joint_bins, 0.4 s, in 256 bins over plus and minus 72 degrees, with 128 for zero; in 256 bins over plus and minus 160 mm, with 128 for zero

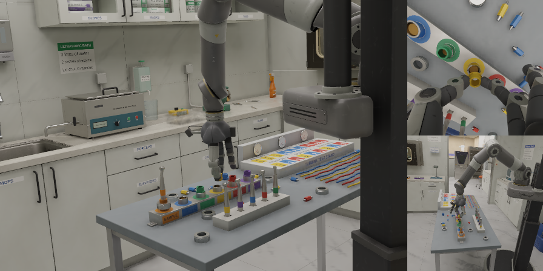R joints -46 58 -31 101 38 41 7, 561 198 918, -1 0 -100, 85 -53 0, 17, tips 0 -21 175, 30 97 175, 0 19 177, -30 102 174. Torso joints 940. Base. Camera -856 693 1338, 94 -30 -19, -31 -95 -6

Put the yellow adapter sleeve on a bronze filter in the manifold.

128 129 129 126 127 128 127 4 128 128 128 128 128 128 128 128 128 128 128 128 128 128 128 128
